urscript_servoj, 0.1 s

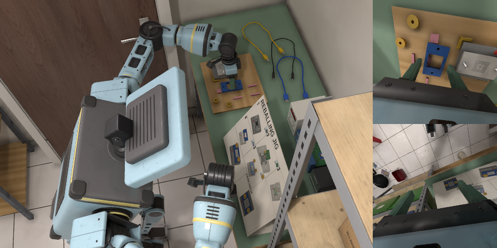R joints 145 37 -90 113 -63 96 -103, 409 -140 1098, 0 0 -100, 0 100 0, 110. L joints 123 77 -100 92 98 -81 20, 485 493 903, 5 -13 -99, -9 99 -13, 64. Torso joints 396. Base. Camera 397 -621 2363, -6 53 -85, 100 -2 -9
servoj([2.5393, 0.6531, -1.5763, 1.9764, -1.1001, 1.6806, -1.7927]) # right
rq_move(0) # right
servoj([2.1536, 1.3411, -1.7455, 1.6026, 1.7041, -1.4115, 0.3407]) # left
rq_move(108) # left
set_torso([0.396])
set_base([0.000, 0.000, 0.0000])

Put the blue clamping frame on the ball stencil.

servoj([2.1495, 1.3412, -1.7463, 1.6020, 1.7033, -1.4065, 0.3387]) # left
